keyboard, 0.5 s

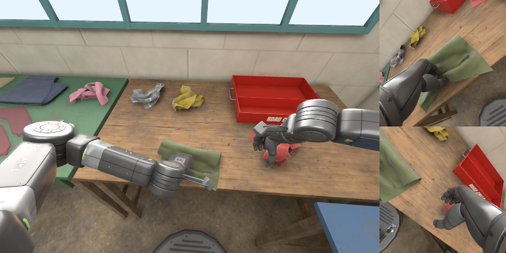R 240 454 275, 1 97 -26, -7 26 96, 60, tips 15 9 125, 21 84 125, 4 84 126, -13 85 122, -27 87 109. L -18 563 257, 0 100 0, -22 0 -98, 0, tips 15 -52 122, 15 -66 125, 6 -45 64, -10 -42 56, -22 -42 51. Base. Head 4 46. Camera 1378, 0 75 66, 100 0 0

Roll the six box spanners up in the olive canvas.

L> d3 r15 w4 k1 ring 0 -2 -1
